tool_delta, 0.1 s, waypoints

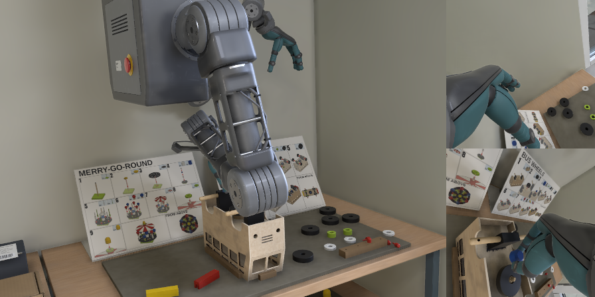R -9 363 1280, 25 97 -8, 30 0 95, 9, tips 15 30 124, 15 62 126, 7 45 63, -10 43 56. L 202 37 1517, 0 100 0, -89 0 -45, 96, tips 15 12 123, 21 -106 124, 4 -106 125, -13 -107 122. Base. Camera 589, -1 19 98, 100 6 0

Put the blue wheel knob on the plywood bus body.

R472482521502500508491t501517495i503481493m500500500r500499500 L500500501
